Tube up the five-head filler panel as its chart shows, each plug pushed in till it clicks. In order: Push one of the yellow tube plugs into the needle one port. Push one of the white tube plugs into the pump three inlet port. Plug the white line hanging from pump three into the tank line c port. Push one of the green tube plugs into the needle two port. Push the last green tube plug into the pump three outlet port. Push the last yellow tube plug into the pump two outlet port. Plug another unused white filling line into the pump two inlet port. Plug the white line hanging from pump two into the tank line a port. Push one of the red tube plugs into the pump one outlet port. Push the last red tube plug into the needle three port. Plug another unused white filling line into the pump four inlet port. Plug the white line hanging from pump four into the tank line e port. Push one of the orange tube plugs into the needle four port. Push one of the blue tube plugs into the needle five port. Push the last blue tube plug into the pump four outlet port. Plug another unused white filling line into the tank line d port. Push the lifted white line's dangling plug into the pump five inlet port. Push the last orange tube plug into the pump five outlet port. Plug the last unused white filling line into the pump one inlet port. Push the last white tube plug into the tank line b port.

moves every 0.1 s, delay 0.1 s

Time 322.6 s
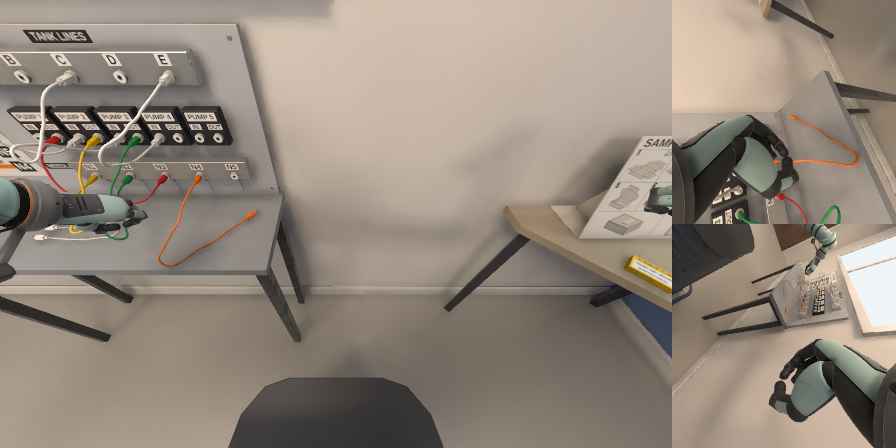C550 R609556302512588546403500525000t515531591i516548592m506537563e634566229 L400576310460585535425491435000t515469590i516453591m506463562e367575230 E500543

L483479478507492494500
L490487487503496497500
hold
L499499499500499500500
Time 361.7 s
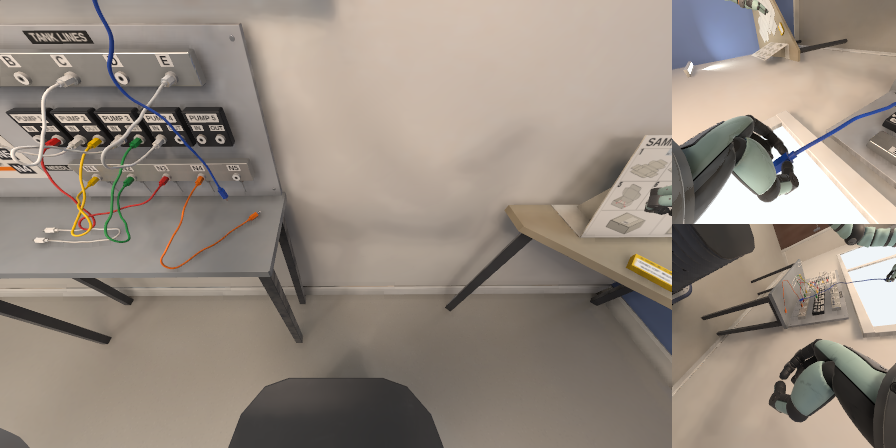C550 R609556302512588546403500525000t515531591i516548592m506537563e634566228 L432474352481558579402482490004t512473590i515451592m506462553e411507289 E500543

Lt501494497
hold
hold
hold
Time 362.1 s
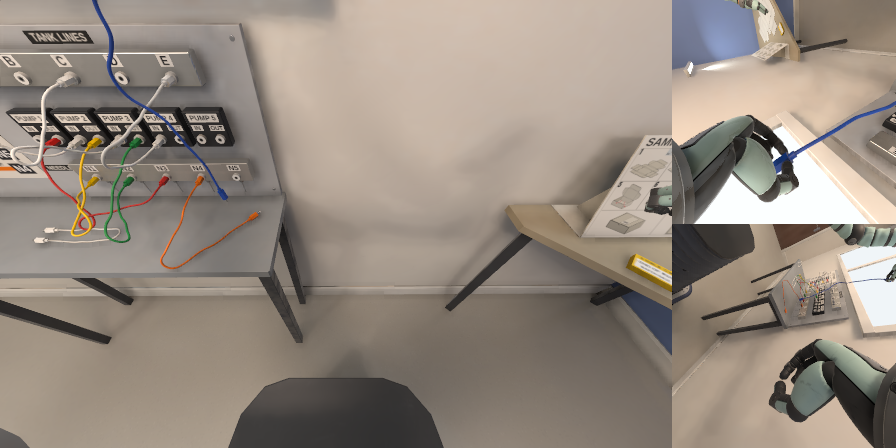C550 R609556302512588546403500525000t515531591i516548592m506537563e634566228 L432474352481558579402482490004t512473590i515451592m506462553e411507289 E500543

hold
hold
hold
hold
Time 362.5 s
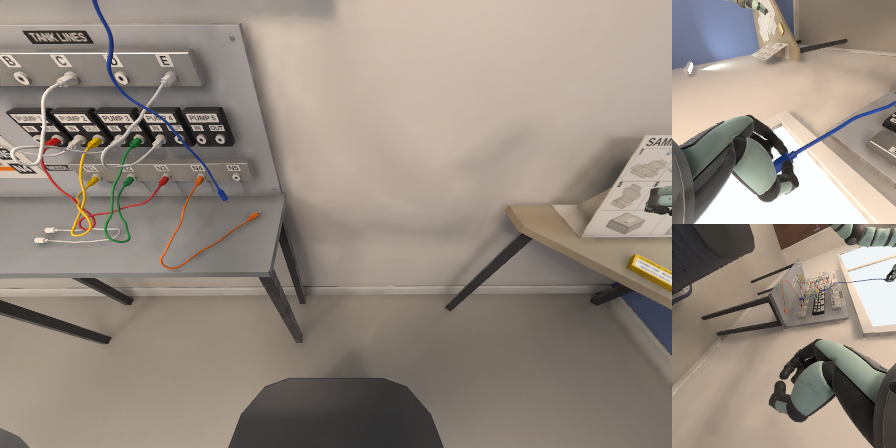C550 R609556302512588546403500525000t515531591i516548592m506537563e634566228 L432474352481558579402482490004t512473590i515451592m506462553e411507289 E500543

hold
hold
hold
hold
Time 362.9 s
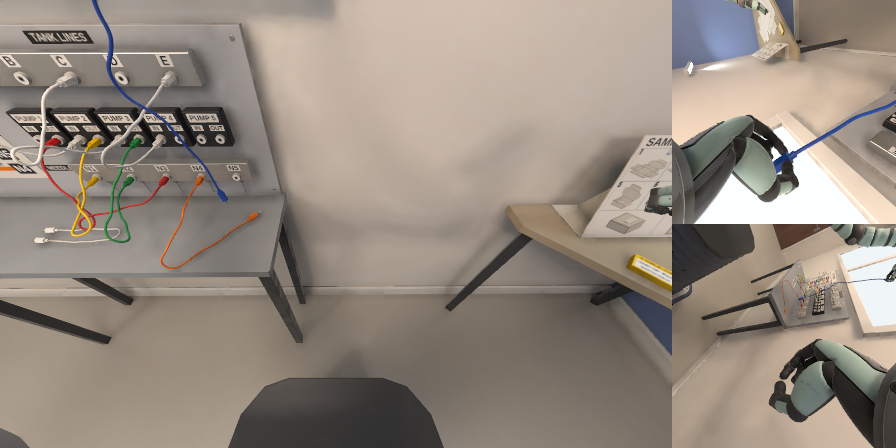C550 R609556302512588546403500525000t515531591i516548592m506537563e634566228 L432474352481558579402482490004t512473590i515451592m506462553e411507289 E500543

hold
hold
hold
hold
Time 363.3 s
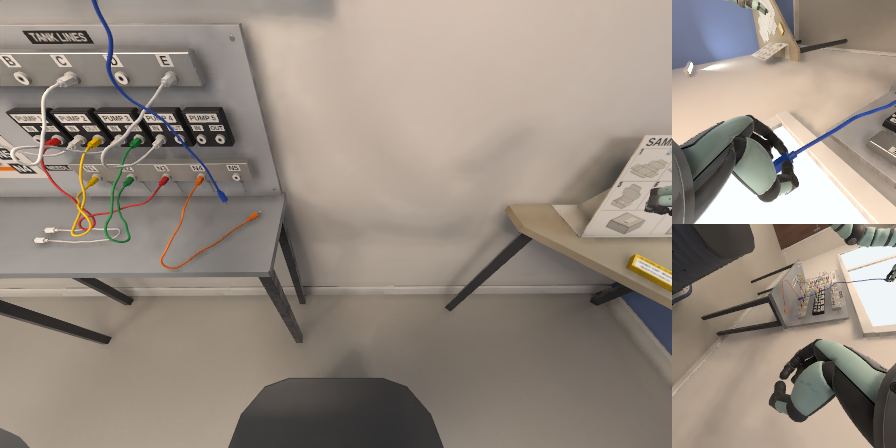C550 R609556302512588546403500525000t515531591i516548592m506537563e634566228 L432474352481558579402482490004t512473590i515451592m506462553e411507289 E500543

hold
hold
hold
hold
L503507495
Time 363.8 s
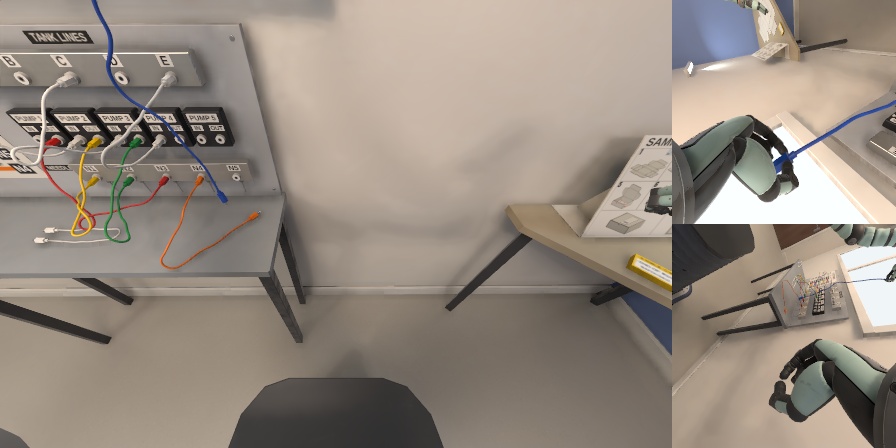C550 R609556302512588546403500525000t515531591i516548592m506537563e634566228 L432474352481558579402482490004t512473590i515451592m506462553e411507289 E500543

L507517492
L510527490t502493497
L512536489t502492496i501507496
L511542489t502490495i502508495e480539505
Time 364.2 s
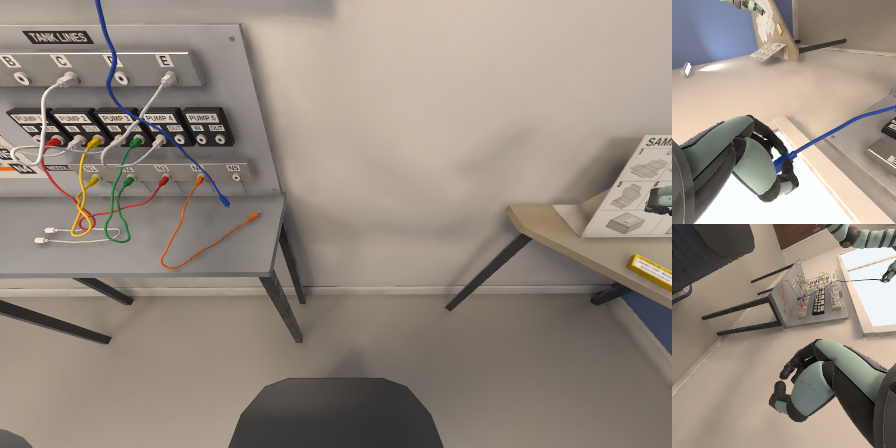C550 R609556302512588546403500525000t515531591i516548592m506537563e634566228 L436483349481557580402482489004t513473590i515451592m506462553e403519290 E500543

L510544490t502489494i502510494e483539505
L507545493t502488494i502511494
L505547495t502487493i502512493
L502546496498501501500
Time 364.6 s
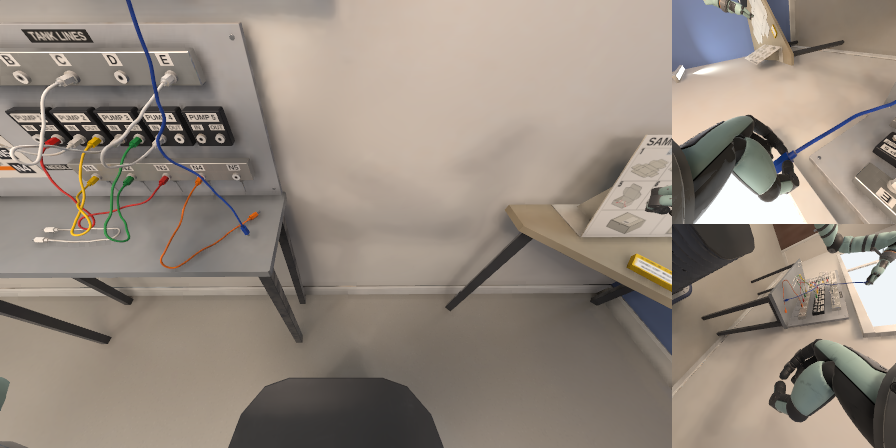C550 R609556302512588545403500525000t515531591i516548592m506537563e634566228 L440503346481557580402482489004t513473590i515451592m506462553e395536291 E500543

L500546498496501502500e490534497
L499546499493500505500e494528498
L499546500491499508500
L498546501489499510500
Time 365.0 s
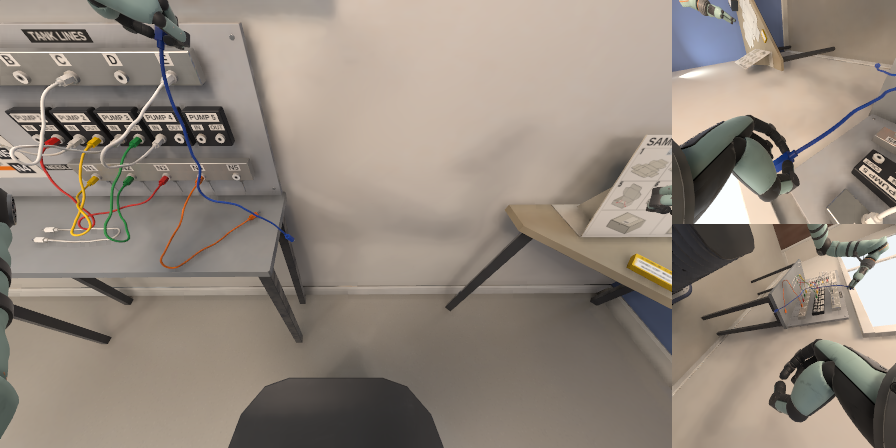C550 R609556302512588546403500525000t515531591i516548592m506537563e634566228 L440524346477561576403476491004t513473590i518452592m506462553e391548289 E500543

L497546502487498511500
L497546503487497512500e502508501
L497545503487497513500e504508503
L496545504487496513500e505506504
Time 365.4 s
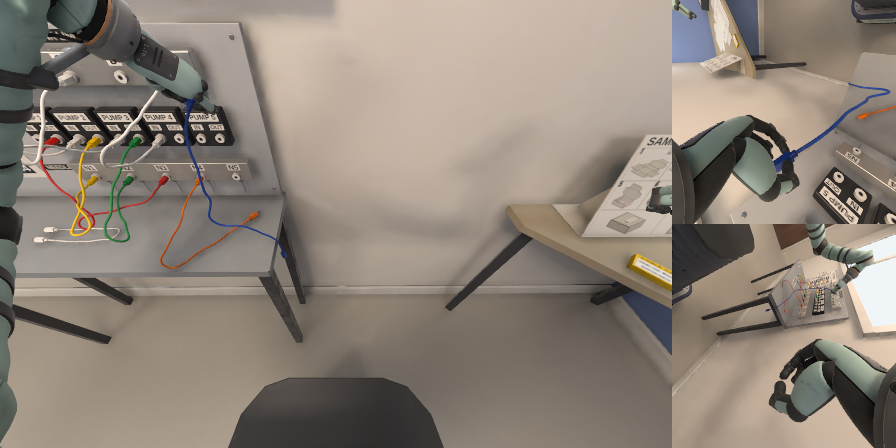C550 R609556302512588546403500525000t515531591i516548592m506537563e634566228 L439546347464569563409458493004t513473590i518452592m506462553e391552289 E500543

L495545505487495513500e506506505
L495544505488495514500e509506507
L495544505489494514500e511509508
L494544506490494513500
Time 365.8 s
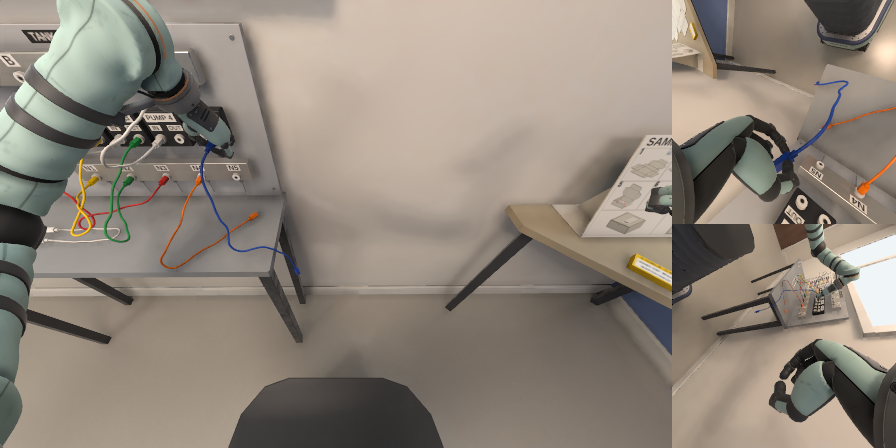C550 R609556302512588546403500525000t515531591i516548592m506537563e634566228 L437566349445570546421439497004t513473590i518452592m506462553e394555291 E500543

L493545506491494512500
L492544507493495510500t503486493i500511493
L490544507494496509500
L487542508497497506500e509529500
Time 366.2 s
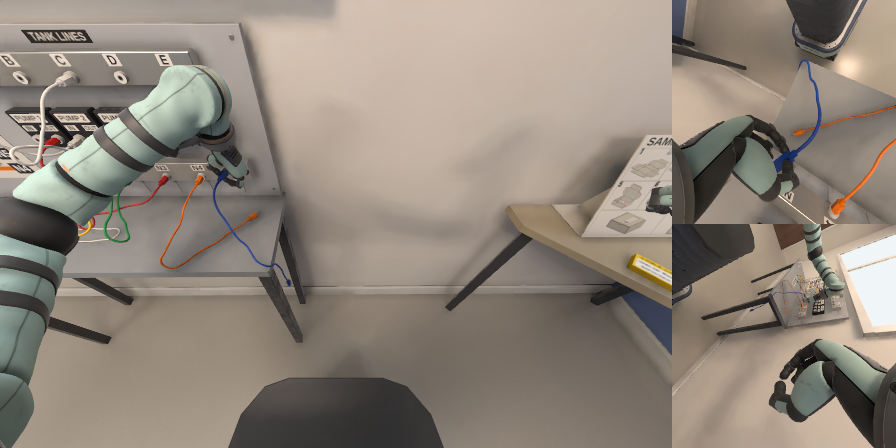C550 R609556302512588546403500525000t515531591i516548592m506537563e634566228 L433586352430564531432426499004t513473590i516452592m506462553e399562293 E500543

L484540511499498502500
L481534517
L480527524
L485516525501501500500
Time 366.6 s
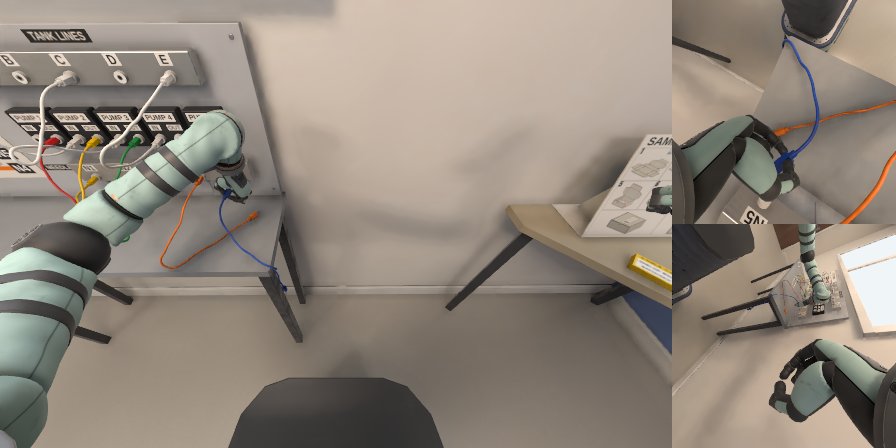C550 R609556302512588546403500525000t515531591i516548592m506537563e634566228 L426603359426562527435424500004t514473591i515452592m506462553e402573293 E500543

L490505523
L494499517
L497497509
L498497503t502488494i502510495
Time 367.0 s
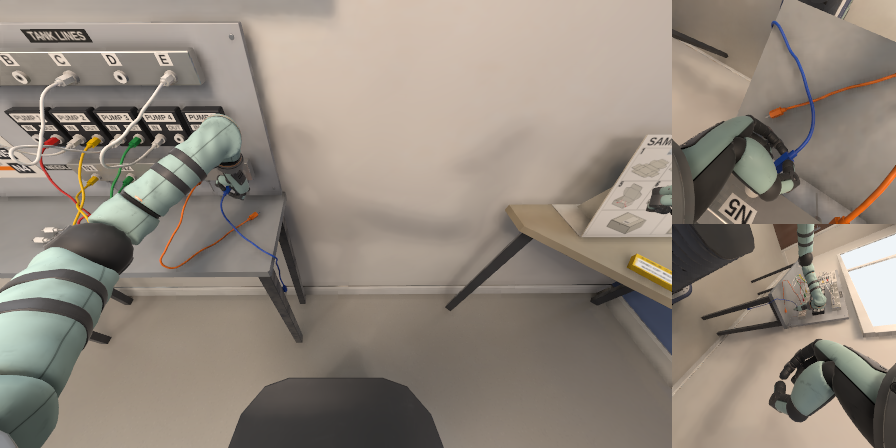C550 R609556302512588545403500525000t515531591i516548592m506537563e633566227 L422607368426562527436423500004t514473591i515452592m506462553e407573295 E500543

L498498500501500500500t501493496i501506497
L499498499i500504498
hold
Lt501494497
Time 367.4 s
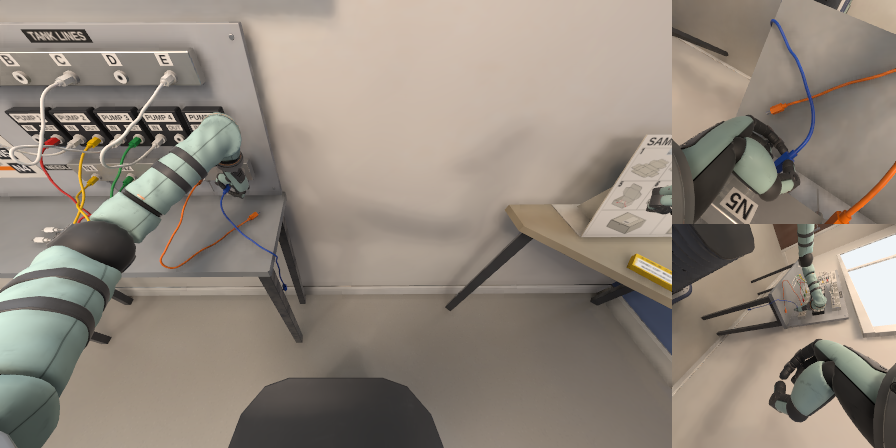C550 R609556302512588546403500525000t515531591i516548592m506537563e634566228 L421606368426562528436423499004t514473590i515451592m506462553e407573295 E500543

Li501505497
hold
hold
hold
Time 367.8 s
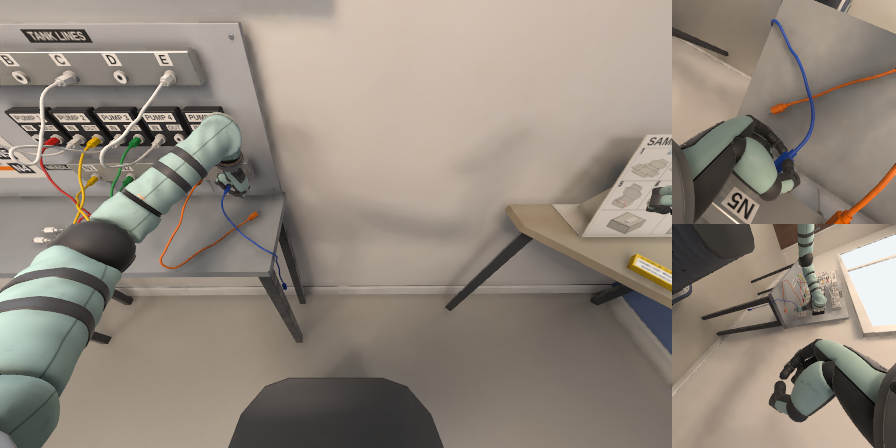C550 R609556302512588546403500525000t515531591i516548592m506537563e634566228 L422606368426562528436423499004t514473590i515451592m506462553e407573295 E500543

hold
hold
hold
hold
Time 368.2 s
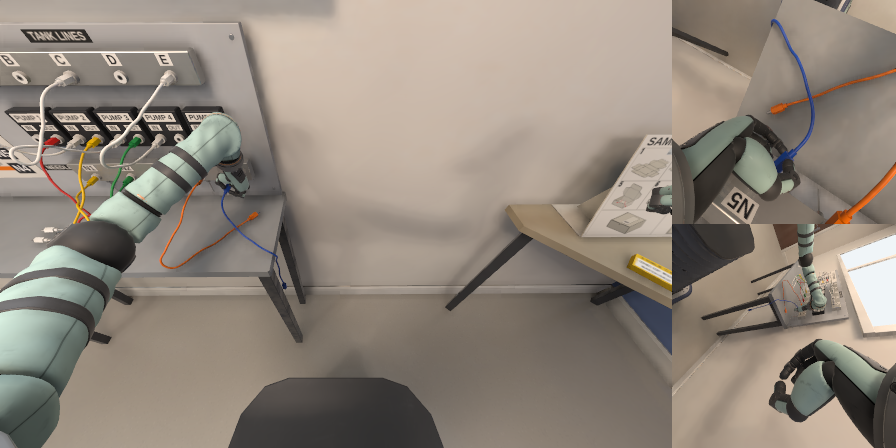C550 R609556302512588546403500525000t515531591i516548592m506537563e634566228 L421606368426562528436423499004t514473590i515450592m506462553e407573295 E500543

hold
L502499501501501500500
L505499503501502500500
L504497504
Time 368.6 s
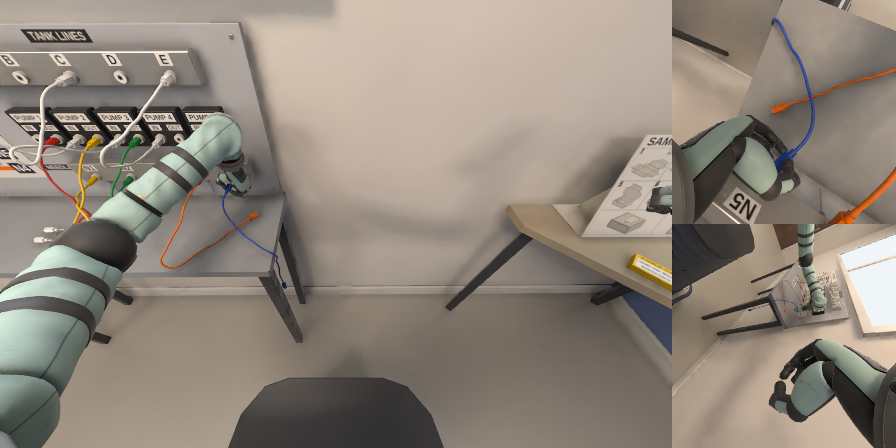C550 R609556302512588546403500525000t515531591i516548592m506537563e634566228 L423606369427561529436423500004t514473590i515450592m506462553e408573296 E500543

L502497504
L500498503
L500497502t499494497i501506497
L501495500500501500500
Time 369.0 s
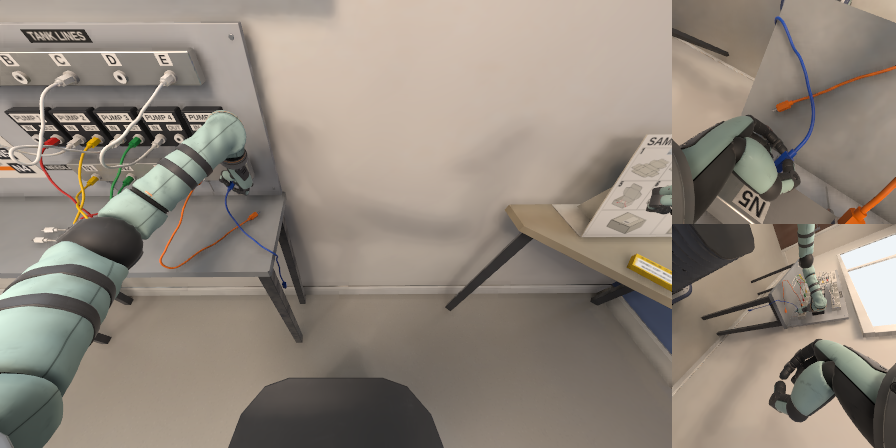C550 R609556302512588546403500525000t515531591i516548592m506537563e634566228 L424606371427561529436423500004t514473590i515450592m506462553e410572297 E500543

L503494499498502500500
L504493499497502500500
L504493499498502500500
L504495501499502499500t500493497i502508496
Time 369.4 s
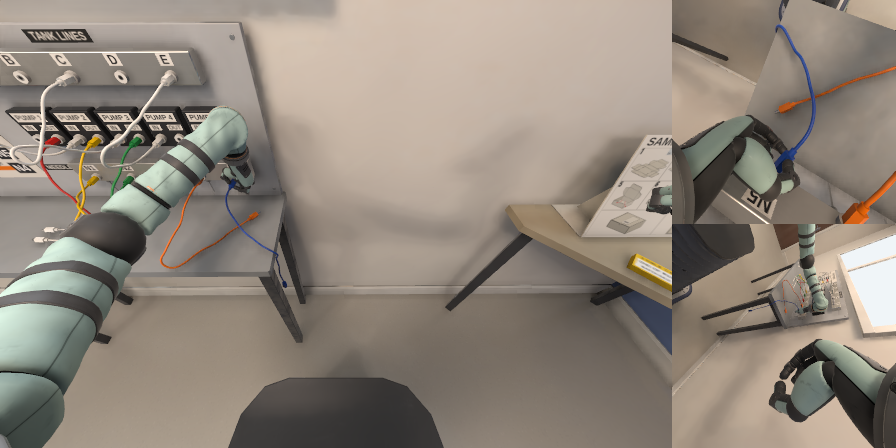C550 R609556302512588546403500525000t515531591i516548592m506537563e634566228 L425604371428562530436423504004t514473590i515450592m506462553e411570298 E500543

L502496502499501500500t500492496i502509495
L501497501t500490495i502511494
L500498500t500489494i502512493
Lt500488494i502513493
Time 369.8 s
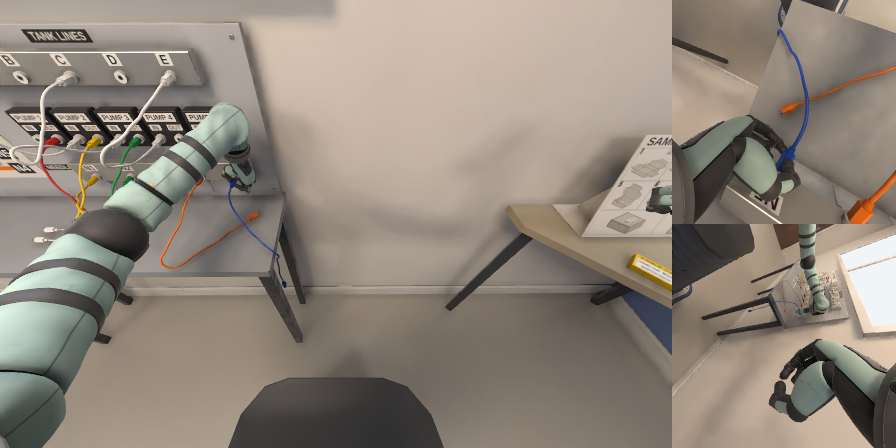C550 R609556302512588546403500525000t515531591i516548592m506537563e634566228 L426603372428562530436423505004t514473590i517450592m506462553e413570299 E500543

Lt500487493i501513492
hold
hold
hold
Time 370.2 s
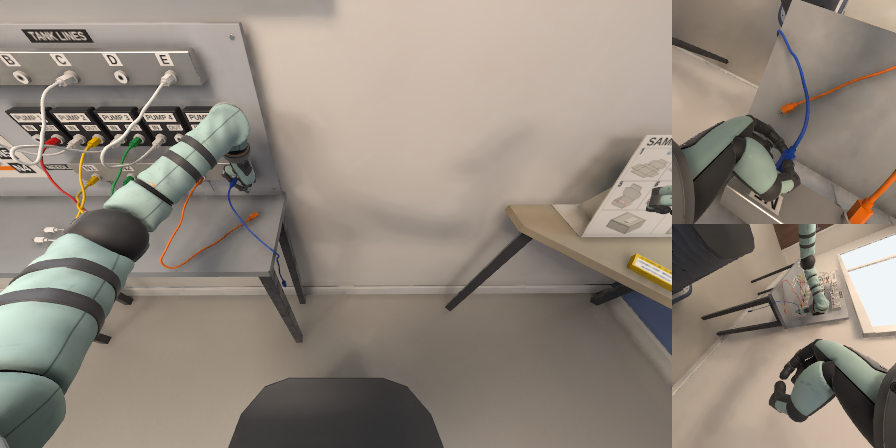C550 R609556302512588546403500525000t515531591i516548592m506537563e634566228 L426603372428562530436423505004t514473590i516450593m506462553e413570299 E500543

hold
L501498499504505500500t501485492i502515490
L501498499507509500500t501482489i503518487
L501498501505506499500t501481489
L500498504i504519486
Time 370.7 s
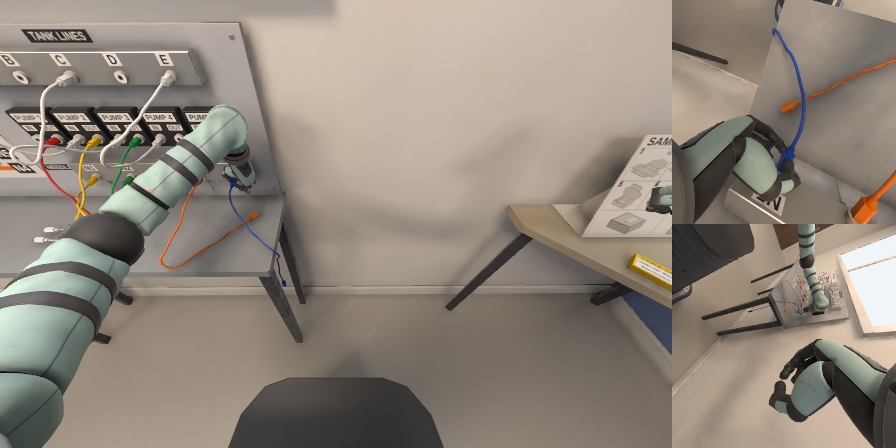C550 R609556302512588546403500525000t515531591i516548592m506537563e634566228 L426603372430560538436423506004t514473590i515450593m506462553e409572297 E500543

L501497505
L501497505
L500497505
L500498505
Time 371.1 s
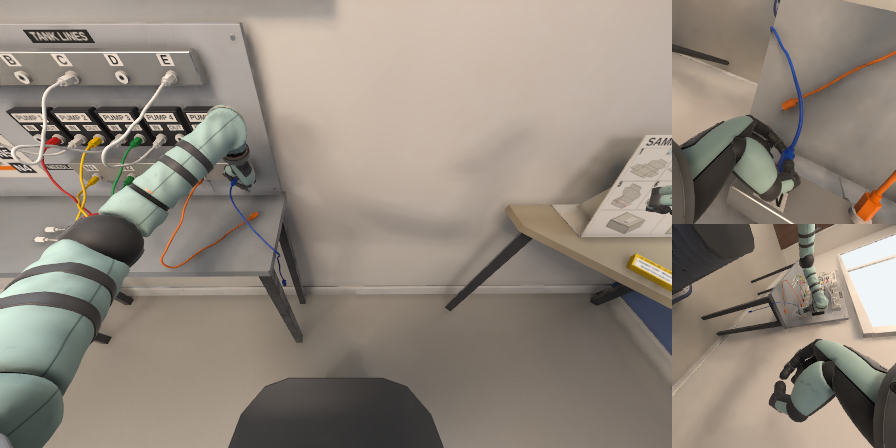C550 R609556302512588546403500525000t515531591i516548592m506537563e634566229 L426603374431561539436423506004t515473590i515450593m506462553e411571298 E500543

hold
L500499505
hold
L501498503
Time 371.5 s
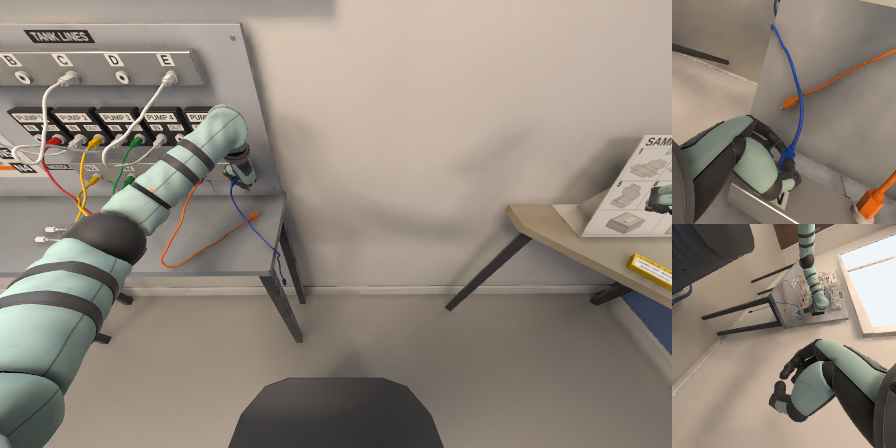C550 R609556302512588546403500525000t515531591i516548592m506537563e634566228 L426603375431561539436423506004t516473590i515451592m506462553e412571299 E500543

hold
L500497503
hold
hold
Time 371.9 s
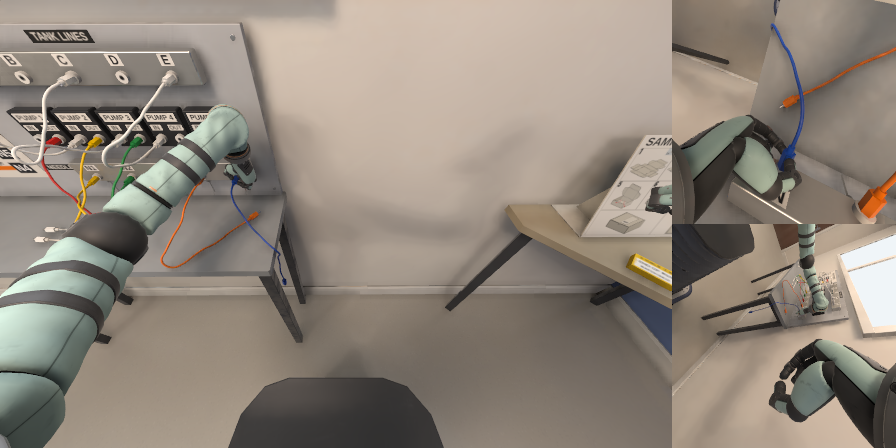C550 R609556302512588546403500525000t515531591i516548592m506537563e634566229 L426603376431561539436423506004t516473590i515450593m506462553e412571299 E500543

Lt501481488
hold
hold
L500497499t500485491i503516489
L500497497t500487493i503514491
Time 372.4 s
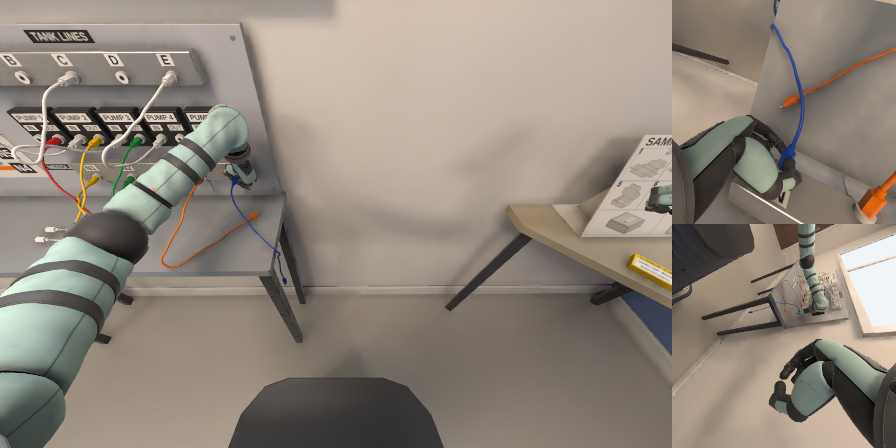C550 R609556302512588546403500525000t515531591i516548592m506537563e634566229 L426603376431561539436423506004t516473590i515450593m506462553e412571299 E500543

L500497496t499489494i502512492
Lt500492496i502509495
L500497498t500497499i500503499
Lt501500499i499499500
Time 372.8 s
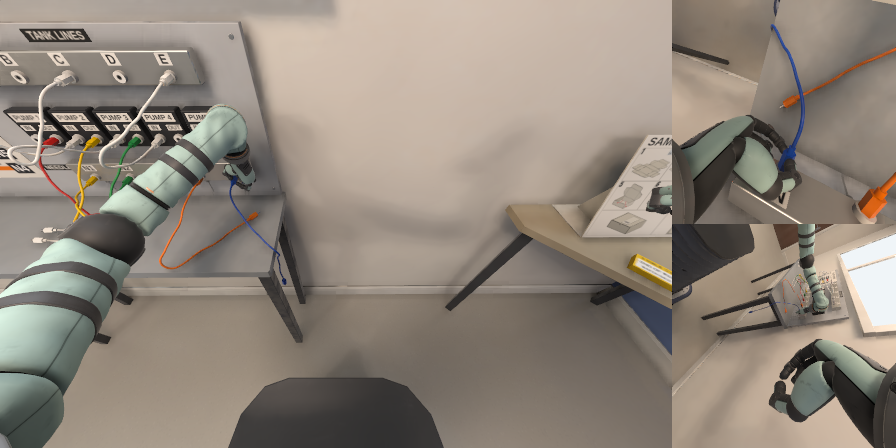C550 R609556302512588545403500525000t515531591i516548592m506537563e634566227 L426603374431561539436423506004t516473591i517451592m506462553e411571297 E500543

Lt500501500i499498500
Lt500502500
Lt500503500i499498500
Lt499506500i499494500m500500501
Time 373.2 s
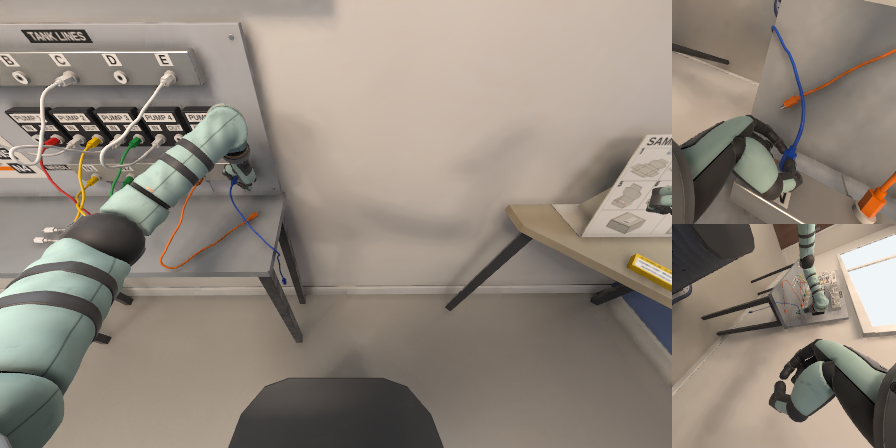C550 R609556302512588546403500525000t515531591i516548592m506537563e633566228 L426603374431561539436423505007t516474591i515449593m506462553e411571298 E500543

Lt499504500i499494499m500501505
Lt499502500
L500498497t499500500i500499499m500500505
L504495490m499500505
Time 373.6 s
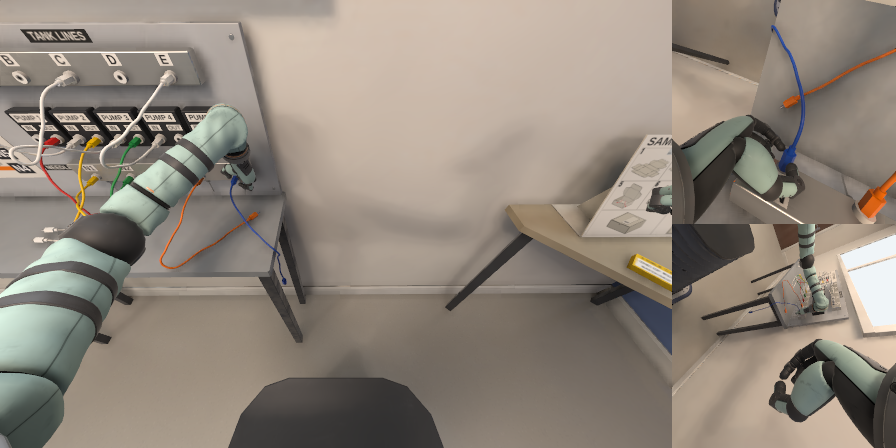C550 R609556302512588546403500525000t515531591i516548592m506537563e634566228 L426603374431561539436423506013t515479591i514443592m506463557e411571298 E500543

L509490480
L512487467500500498500m500501503
L511484457500499496500
L499481452500497492500
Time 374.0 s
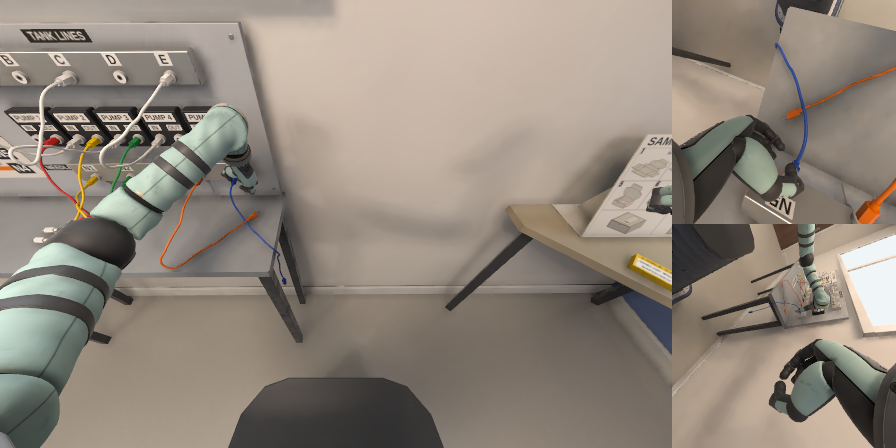C550 R609556302512588545403500525000t515531591i516548592m506537563e633566227 L431599364432561540435424505013t515478591i515443592m505463562e403571293 E500543

L484478451500496487500
L473474453500495484500e454490464
L467471456500494482500e455488458
L465469459501494481500e458487453
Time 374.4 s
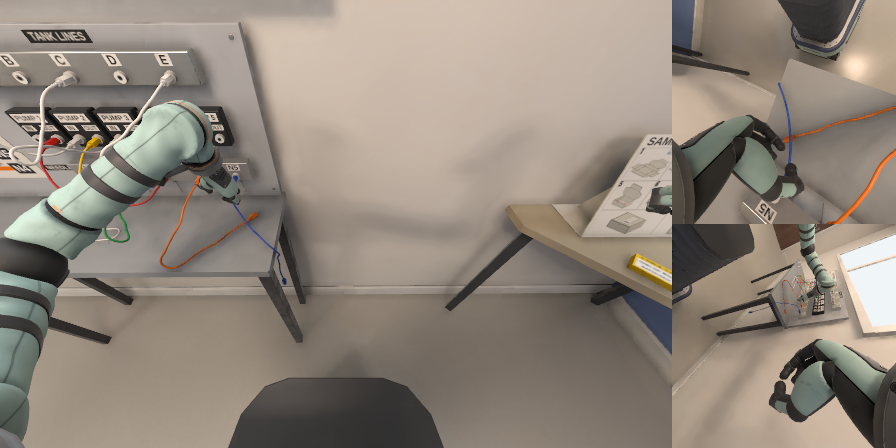C550 R609556302512588546403500525000t515531591i516548592m506537563e634566228 L425590344443573538421438499013t515478591i515443592m505464562e383567278 E500543

L464468460503494480500e462488447
L464468460504493480500e468490444
L464468460504493480500e474493442
L465468461504493481500e482500446
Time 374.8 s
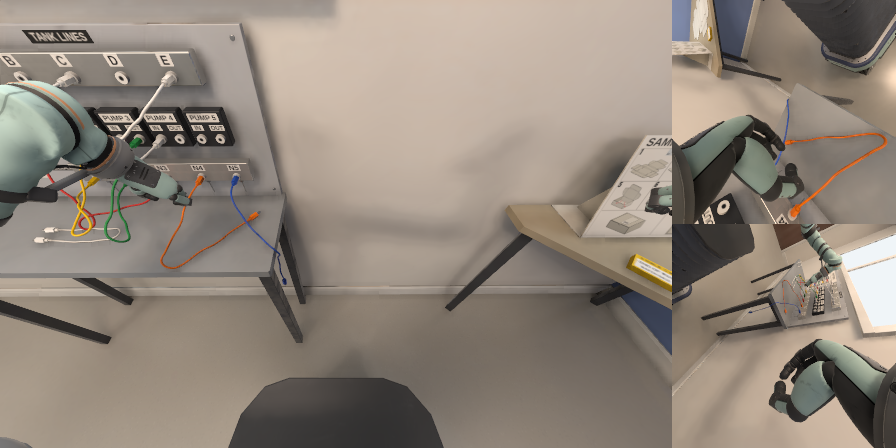C550 R609556302511588546403500525000t515531591i516548592m506537563e634566228 L410577326463585539407465489012t515478591i515443592m505464562e368564253 E500543

L465468461505493482500e489507450
L465469462505493484500e494511457
L467470463504494487500e497509466
L472474468503496491500
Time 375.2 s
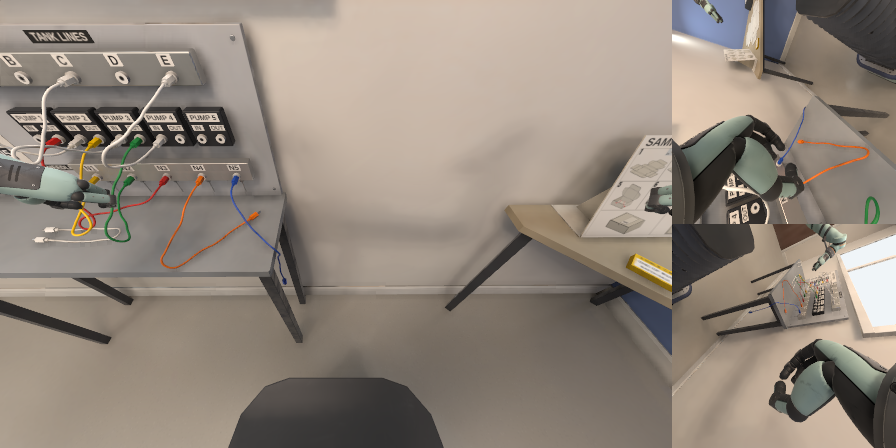C550 R609556302512588546403500525000t515531591i516548592m506537563e634566228 L396563310482588544403492478012t515478591i515443592m505464562e366569234 E500543

L477479475502497494500
L487487485
L495495494500499499500
L499498499
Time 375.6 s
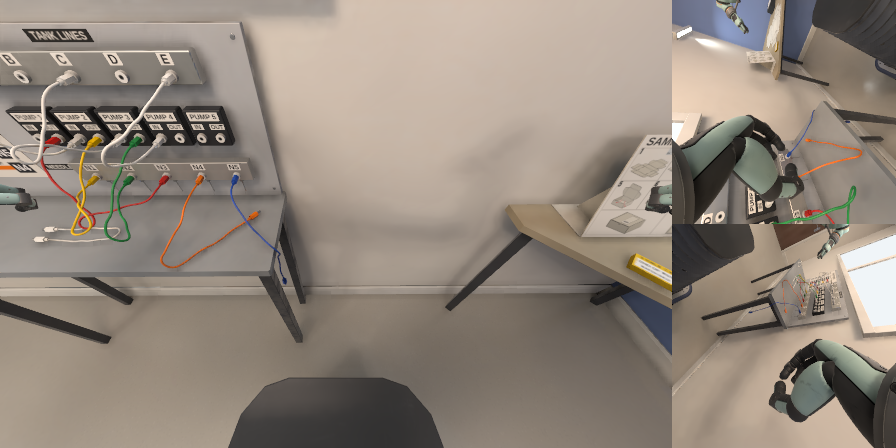C550 R609556302512588546403500525000t515531591i516548592m506537563e634566228 L389556301488588546403500474012t515478591i515443592m505464562e365569229 E500543

hold
hold
hold
B501502500
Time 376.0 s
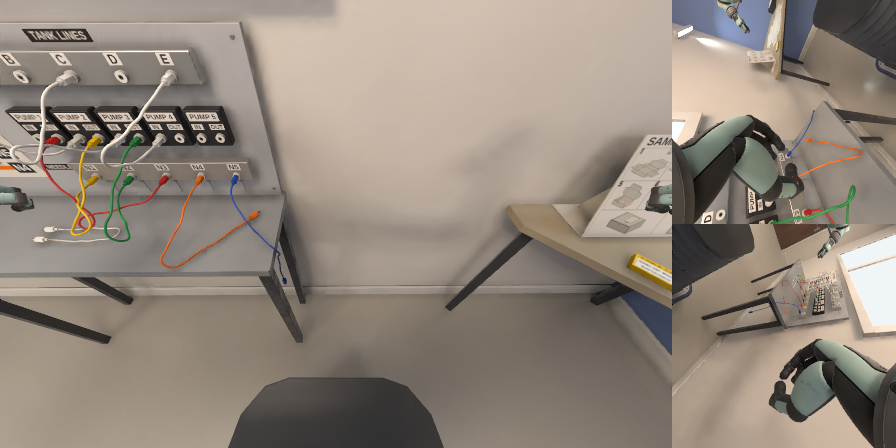C550 R609556302512588546403500525000t515531591i516548592m506537563e634566228 L388556301488588546403500474012t515478591i515443592m505464562e365568228 E500543

B502509500
B504519500
B507529500
B510539500
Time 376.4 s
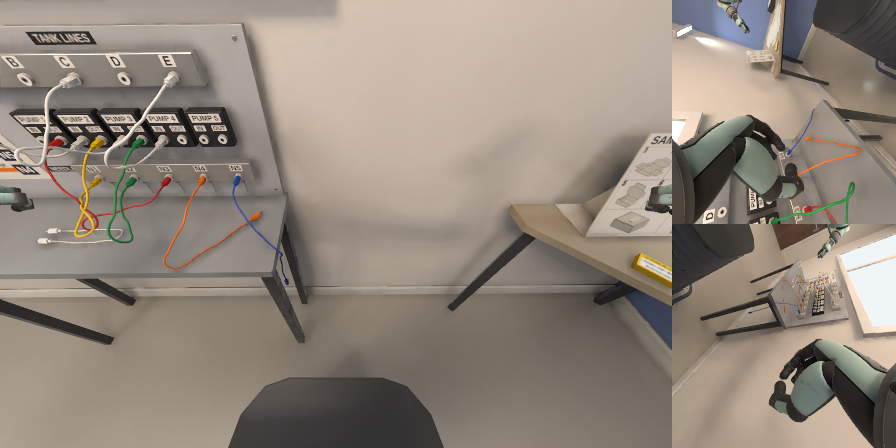C550 R608556302511588546403499525000t515531591i516548592m506537563e630566229 L388556301487588546404499474012t515478591i515443592m505464562e361569229 E500543

B512547501
B513553501
B514558501
B515563501
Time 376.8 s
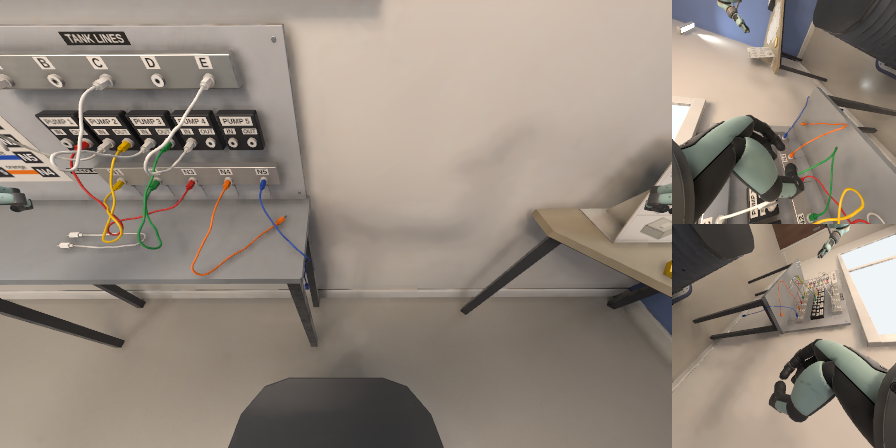C550 R608556302512588545403500525000t515531591i516548592m506537563e630566229 L388556301488588546404500474012t515478591i515443592m505464562e362568229 E500543

B516564501
B516564500
B515563500
B514561501
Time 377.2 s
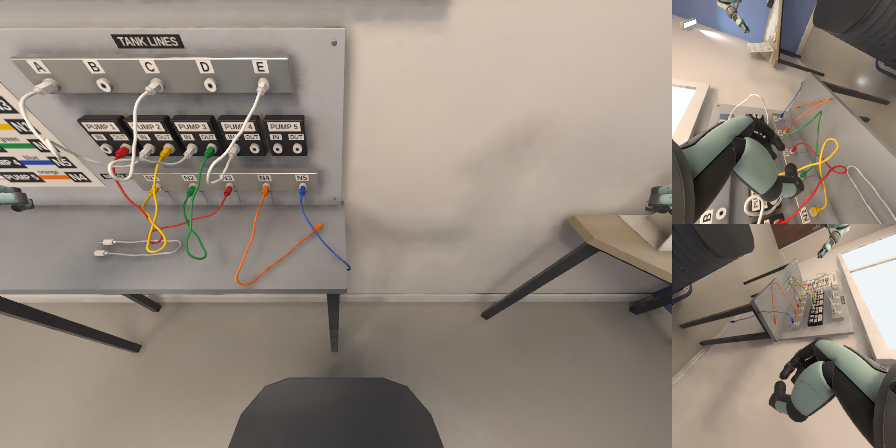C550 R609556302512588545403500525000t515531591i516548592m506537563e631566229 L388557301488588546403500474012t515478591i515443592m505464562e362568229 E500543

B514556501
B512548501
B510541500
B508533500
